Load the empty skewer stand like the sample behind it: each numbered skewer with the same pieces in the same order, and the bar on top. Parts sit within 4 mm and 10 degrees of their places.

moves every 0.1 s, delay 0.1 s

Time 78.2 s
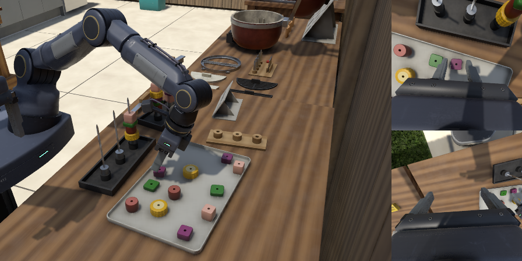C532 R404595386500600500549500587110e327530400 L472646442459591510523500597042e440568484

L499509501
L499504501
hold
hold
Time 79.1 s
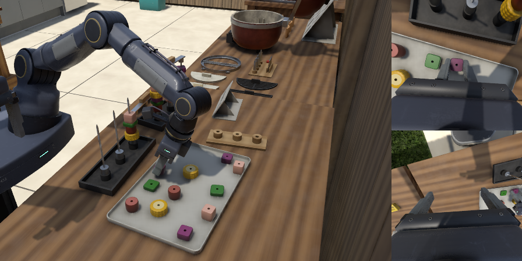C532 R404596386500600500549500587110e327530400 L472649442460591512528500596029e440569483

L489462519500544500500
L488465522500551500500
L488467522500555500500
L489470521500555500500
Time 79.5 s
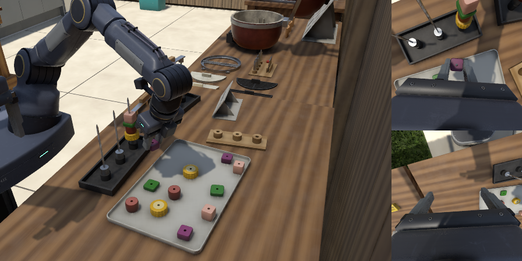C532 R404595386500600500549500587110e327530400 L468634450475591534581500559029e433558485

L490472520501553500500
L491473519501554500500
L491475518500554500500
L490475517500554500500
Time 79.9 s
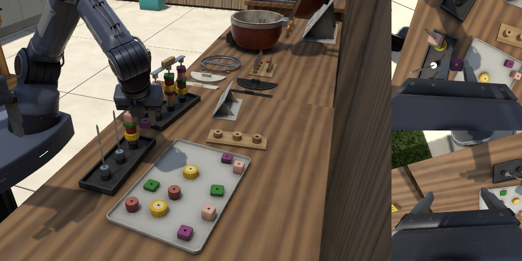C532 R404595386500600500549500587110e327530400 L464622458507591541599500483029e422543495

L490475516500554500500
L489475514501554501500
L488476514501554501500
L487478513500554500500
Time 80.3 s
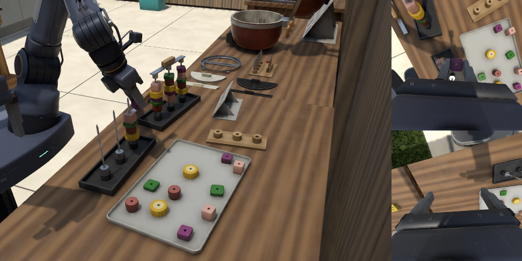C532 R404595386500600500549500587110e327530400 L460612465535591524556500417029e411532515

L486482513500553500500
L486488512500550501500
L487494510500544500500
L491503506500529500500
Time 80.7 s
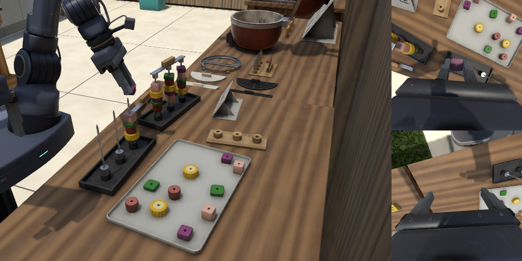C532 R404595387500600500549500587110e327530400 L454605470541591493483500401029e395529537

L495511503500513500500
L499509501
L499503501500501500500
hold
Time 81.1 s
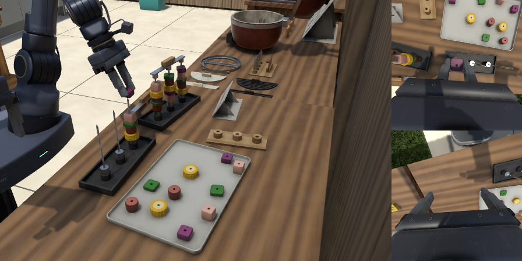C532 R404596386500600500549500587110e327530400 L453609471539591485465500406029e390529542

hold
L499507500
L500516500
L500526500
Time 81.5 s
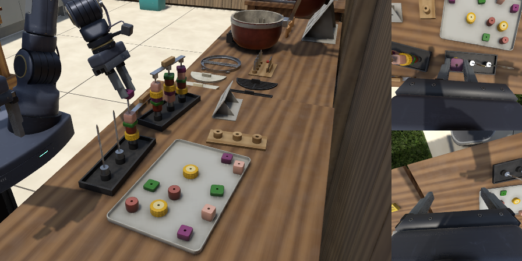C532 R404595387500600500549500587110e327530400 L452611471539591485465500407029e390529542

L499529500
L498523501
L499513501
L499505501
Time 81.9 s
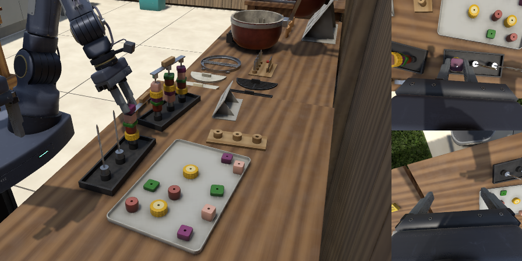C532 R404595386500600500549500587110e327530400 L453621471539591485465500407029e395529539

hold
hold
hold
L499499500500500500512
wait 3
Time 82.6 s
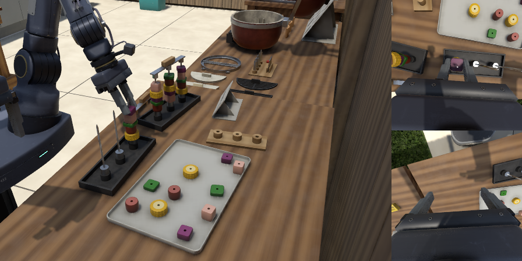C532 R404595387500600500549500587110e327530400 L452622471539591485465500406029e395529538

hold
hold
L500493500
L501481498
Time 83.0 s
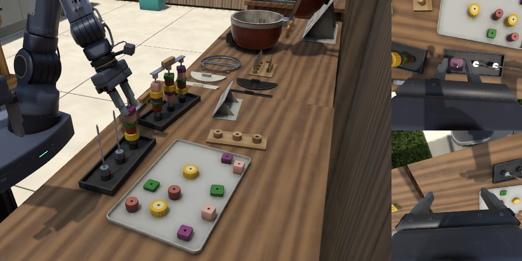C532 R404595387500600500549500587110e327530400 L452622471539591485465500406041e395529538

L508475490500500499500
L518478477
L527489465499499498500
L533501458499499497500
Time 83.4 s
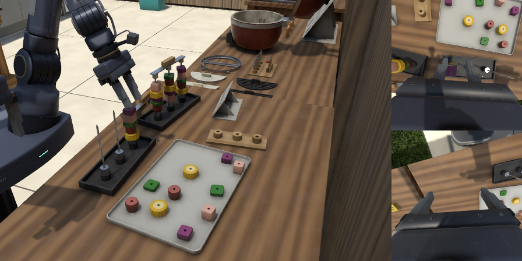C532 R404595387500600500549500587110e327530400 L458613464540590485465500406041e397529537

L534510456499499497500
L534516455499498497500
L534519455499498497500
L535521456499499497500
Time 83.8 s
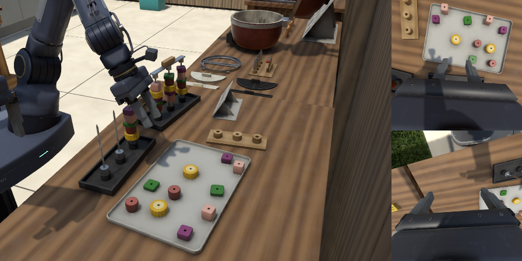C532 R404595386500600500549500587110e327530400 L473618445544589485467500406041e413533520

L534521457498499497500
L534521456498499497500
L534522456499499497500
L534522458499499496500
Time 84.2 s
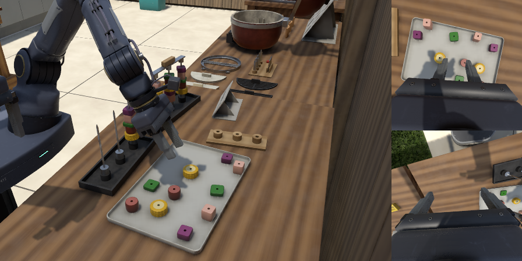C532 R404595386500600500549500587110e327530400 L488628425547587485469500405041e426544501

L533522458499499496500
L532522458499499497500
L528521464498499497500
L520517475
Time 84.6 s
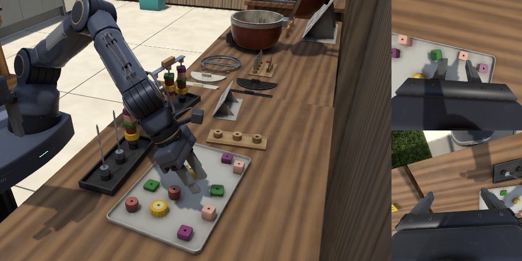C532 R404595386500600500549500587110e327530400 L500636409550585485470501405041e434560482

L512510486499499498500
L505503495
L501500500
hold
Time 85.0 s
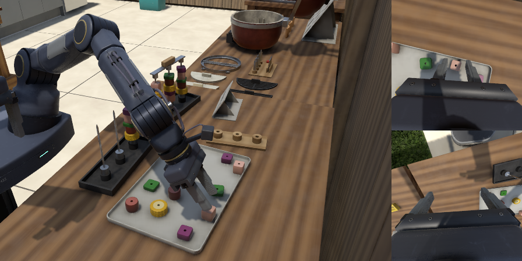C532 R404595386500600500549500587110e327530400 L506641401552584485471500404041e435570475

hold
L500503500500510500500
L500509500500518500500
L500517502500514500500
L499521501
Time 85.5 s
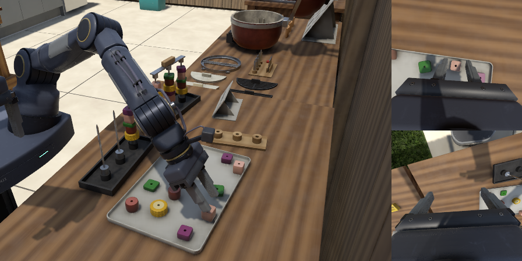C532 R404595386500600500549500587110e327530400 L506643401550584478459500409041e438570478

L499518500
L499511501500500500484
L499506502
hold
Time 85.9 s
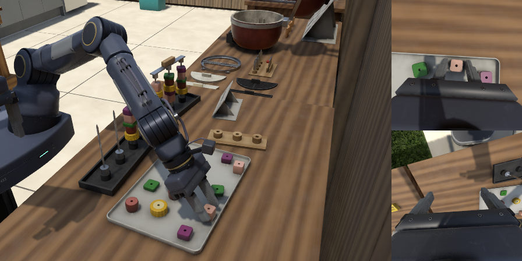C532 R404596386500600500549500587110e327530400 L506650401549584476455500411041e439573478

L500500501
hold
hold
hold
hold
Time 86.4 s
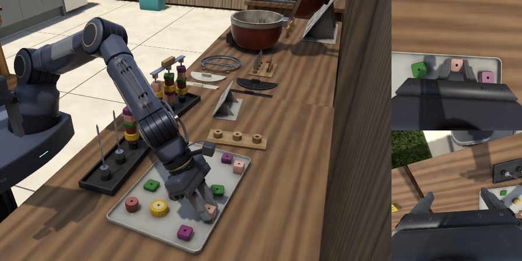C532 R404595386500600500549500587110e327530400 L506652401548584476455500411027e439573478

L496487504
L490473508
L480463517499499500500
L470462526500498500500
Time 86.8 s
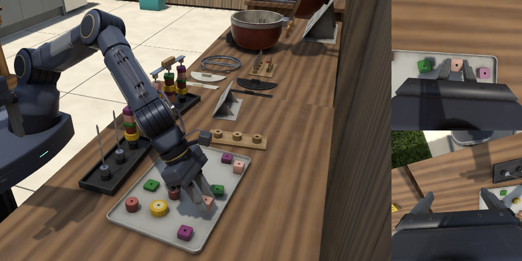C532 R404596386500600500549500587110e327530400 L504646403549584476455500411027e438569480

L463461531500498500500
L460464533500498500500
L461468535
L460470535500498501500
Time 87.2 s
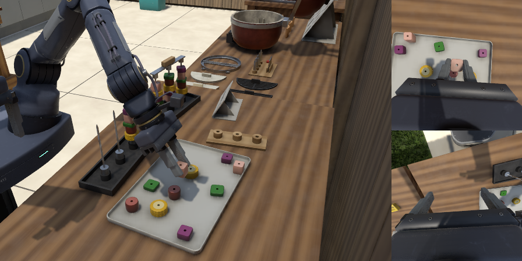C532 R404595386500600500549500587110e327530400 L488629417550584477457500410027e429549493

L459471535500498501500
L458471535501498500500
L458471535501498500500
L457471535500498501500
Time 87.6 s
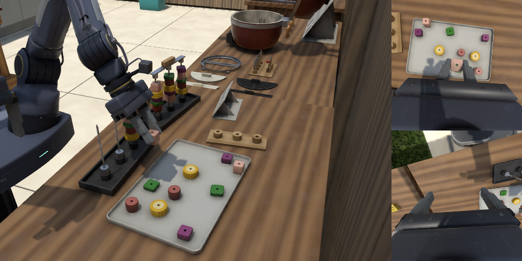C532 R404595386500600500549500587110e327530400 L471617432550584478460500408027e416536509

L458473536500497501500
L457476537
L461483533501498500500
L468491527
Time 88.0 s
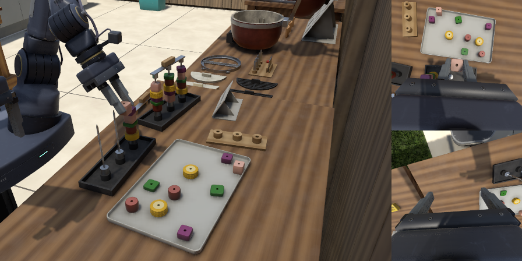C532 R404595387500600500549500587110e327530400 L453606447551584479463500407027e402529527

L480501516
L490509508500499501500
L497509502
hold
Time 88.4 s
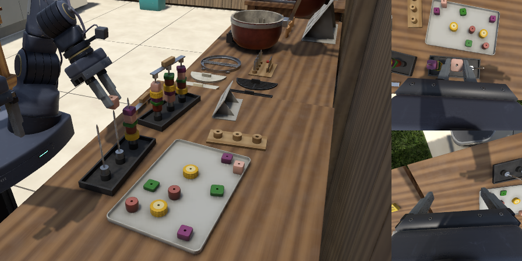C532 R404596386500600500549500587110e327530400 L446607453551584480464500407027e395528534

hold
hold
L499500501
L499502501
L499509501
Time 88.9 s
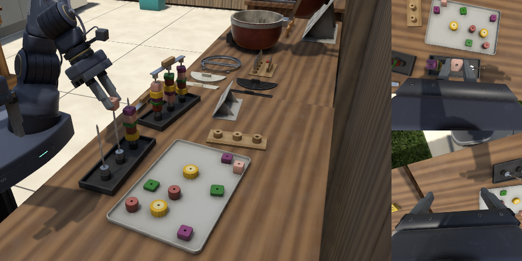C532 R404595386500600500549500587110e327530400 L446608453551584480464500407027e396528534

L499517501
L499528501
L499537501
L499540501
